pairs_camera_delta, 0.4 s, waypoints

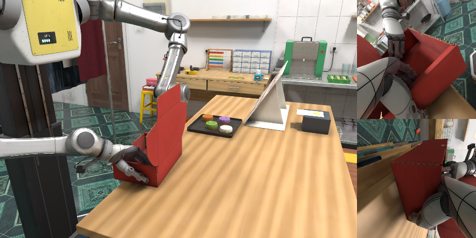R -104 189 884, 73 68 -7, 34 -27 90, 5, tips 17 42 134, 24 63 134, 6 63 134, -12 61 132. L -40 127 1072, 10 94 31, 46 -32 82, 66, tips 12 -10 134, 25 -92 135, 6 -91 135, -12 -92 131. Base. Camera 1366, -1 -94 -35

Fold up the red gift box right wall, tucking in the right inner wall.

R: position x=+1 y=+6 z=+2 rotation rx=-2.3 ry=+1.6 rz=-5.6 grip=-5 thumb thumb_x=+1 thumb_y=+12 thumb_z=-4 index index_x=+0 index_y=-2 index_z=+0 middle middle_x=+0 middle_y=-1 middle_z=+0 ring ring_x=+0 ring_y=-3 ring_z=-1 | L: position x=+1 y=+8 z=+6 rotation rx=+1.7 ry=+0.6 rz=-0.6 grip=-1 thumb thumb_x=+0 thumb_y=+0 thumb_z=+0 index index_x=+2 index_y=+0 index_z=+1 middle middle_x=+0 middle_y=-1 middle_z=+0 ring ring_x=+0 ring_y=+0 ring_z=+0 | base forward=+0 left=+0 turn_left=+0.0
